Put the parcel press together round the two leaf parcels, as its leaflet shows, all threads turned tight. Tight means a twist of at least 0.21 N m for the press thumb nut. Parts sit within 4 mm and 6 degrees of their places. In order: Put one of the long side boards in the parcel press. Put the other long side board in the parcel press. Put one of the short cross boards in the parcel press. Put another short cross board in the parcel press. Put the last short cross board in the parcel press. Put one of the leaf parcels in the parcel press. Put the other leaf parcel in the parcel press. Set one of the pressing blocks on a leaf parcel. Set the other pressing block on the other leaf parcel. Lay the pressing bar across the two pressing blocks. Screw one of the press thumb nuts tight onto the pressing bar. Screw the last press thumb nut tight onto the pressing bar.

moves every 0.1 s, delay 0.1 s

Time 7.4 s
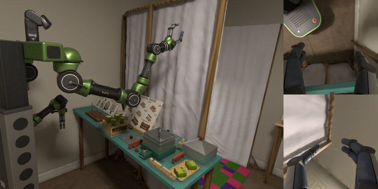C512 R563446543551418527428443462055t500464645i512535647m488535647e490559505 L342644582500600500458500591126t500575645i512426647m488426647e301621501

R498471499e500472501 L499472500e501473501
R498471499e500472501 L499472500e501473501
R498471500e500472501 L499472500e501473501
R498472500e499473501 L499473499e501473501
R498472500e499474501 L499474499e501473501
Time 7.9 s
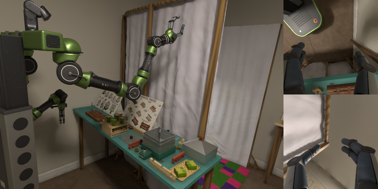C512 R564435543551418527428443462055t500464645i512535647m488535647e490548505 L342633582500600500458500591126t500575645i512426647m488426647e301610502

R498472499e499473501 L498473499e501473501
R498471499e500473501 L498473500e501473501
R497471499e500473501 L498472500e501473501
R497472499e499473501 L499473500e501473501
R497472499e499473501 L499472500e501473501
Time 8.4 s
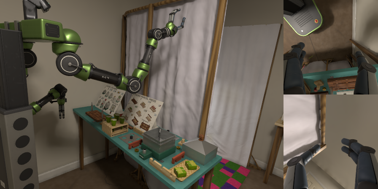C512 R564424543551418527428443462055t500464645i512535647m488535647e490537505 L342622582500600500458500591126t500575645i512426647m488426647e301599501

R498472499e499473501 L499473499e501473501
R498472499e500473501 L499473499e501473501
R498472499e500473501 L499473499e501473501
R498472499e499473501 L499473500e501473501
R498472499e499473501 L499474500e501473501
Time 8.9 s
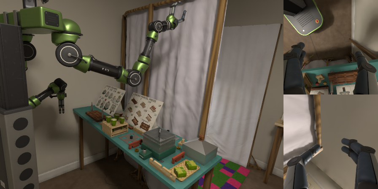C512 R564413543551418527428443462055t500464645i512535647m488535647e490526505 L342611582500600500458500591126t500575645i512426647m488426647e301588501

R497474500e499475501 L498476500e500473500
R497478500e498478500 L498479499e499473499
R497483500e498483500 L498484499e500478499
R498488499e499488500 L499489499e500485500
R498493499
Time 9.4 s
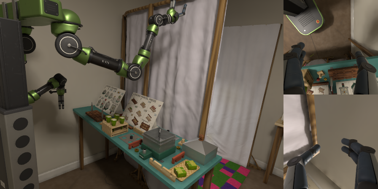C512 R563405543551418527428443462055t500464645i512535647m488535647e489518504 L342604582500600500458500591126t500575645i512426647m488426647e301578501

L499496500
hold
hold
hold
hold
R496510494498501503500
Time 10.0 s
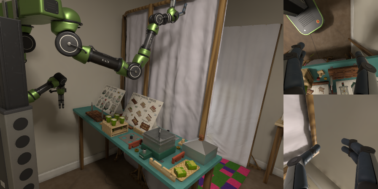C512 R564404543551418527428443462055t500464645i512535647m488535647e489517504 L342603582500600500458500591126t500575645i512426647m488426647e301577501

R494523489496501506500
R492542481493501511500
R490555475491501514500
R489567470489501517500
R488573467488501518500
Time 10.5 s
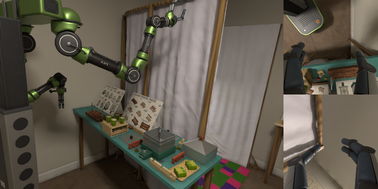C512 R562419538561427532435431467055t500464645i512535647m488535647e486529499 L342603582500600500458500591126t500575645i512426647m488426647e301577501

R487576466487501519500
R488577466487501520500
R488577467487501520500
R488577467487500519500
R488578467487500517500
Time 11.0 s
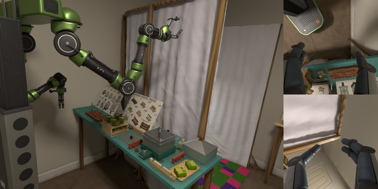C512 R558451525578453541457412482055t500464645i512535647m488535647e480545488 L342603582500600500458500591126t500575645i512426647m488426647e301578501

R488579466488500516500
R488579466488500514500
R488579466488500512500
R489579467488501511500
R489579467488501511500
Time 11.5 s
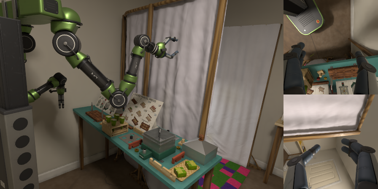C512 R554484511585477547476403497055t500464645i512535647m488535647e467560476 L342603582500600500458500591126t500575645i512426647m488426647e301578501

R489578467487501512500
R489578467487501512500
R489578467487501513500
R489579467486501514500
R489579467486501515500
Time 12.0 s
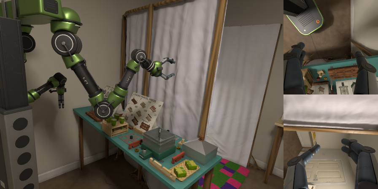C512 R550517498588500548493401514055t500464645i512535647m488535647e450571468 L342603582500600500458500591126t500575645i512426647m488426647e301578501

R489579467486501516500
R489579467486501516500
R489578467486501516500
R489578467486501517500
R490578468486501519500
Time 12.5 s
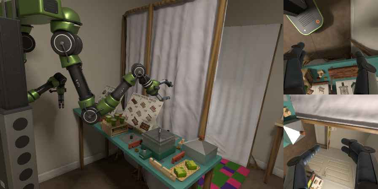C512 R545550485585528544514407533055t500464645i512535647m488535647e436577464 L342603582500600500458500591126t500575645i512426647m488426647e301578501

R490578468486501520500
R490578468486501520500
R490578468486501520500
R491578468486501520500
R491578468486501521500
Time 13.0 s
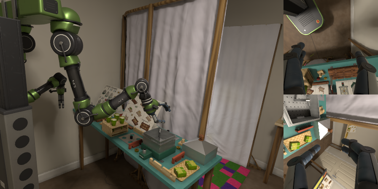C512 R542583472573558535538422549055t500464645i512535647m488535647e432578463 L342603582500600500458500591126t500575645i512426647m488426647e301578501

R491578469487500521500
R492575471488500526500
R493571474489500530500
R495564478491500530500
R496557483493499528500
